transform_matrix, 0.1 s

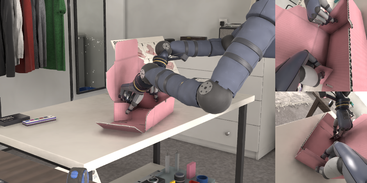R 538 -57 48, 2 -1 -100, 1 100 -1, 0, tips 14 33 125, 18 51 123, 6 46 61, -10 42 57, -22 41 52. L 579 133 39, 40 5 -91, -57 80 -20, 0, tips 14 -44 121, 16 -55 124, 6 -46 62, -10 -43 56, -22 -42 51. Base. Camera -43 1423 413, 40 -89 -21, -91 -41 0
right matrix: -1.000 0.011 0.018 0.538 0.011 1.000 -0.013 -0.057 -0.018 -0.013 -1.000 0.048; gripper: 0.000; thumb: 0.014 0.033 0.125; index: 0.018 0.051 0.123; middle: 0.006 0.046 0.061; ring: -0.010 0.042 0.057; little: -0.022 0.041 0.052
left matrix: -0.718 -0.570 0.400 0.579 -0.603 0.796 0.053 0.133 -0.349 -0.203 -0.915 0.039; gripper: 0.000; thumb: 0.014 -0.044 0.121; index: 0.016 -0.055 0.124; middle: 0.006 -0.046 0.062; ring: -0.010 -0.043 0.056; little: -0.022 -0.042 0.051
base: 0.000 0.000 0.000

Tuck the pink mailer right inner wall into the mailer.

right matrix: -1.000 0.019 -0.003 0.541 0.019 0.999 0.032 -0.065 0.004 0.032 -0.999 0.046; thumb: 0.020 0.073 0.105; index: 0.022 0.027 0.108; middle: 0.006 0.045 0.063; ring: -0.010 0.043 0.056; little: -0.022 0.041 0.051
left matrix: -0.727 -0.579 0.369 0.580 -0.600 0.797 0.068 0.137 -0.334 -0.172 -0.927 0.017; thumb: 0.019 -0.069 0.108; index: 0.023 -0.026 0.108; middle: 0.006 -0.045 0.063; ring: -0.011 -0.043 0.056
base: 0.000 0.000 -0.001
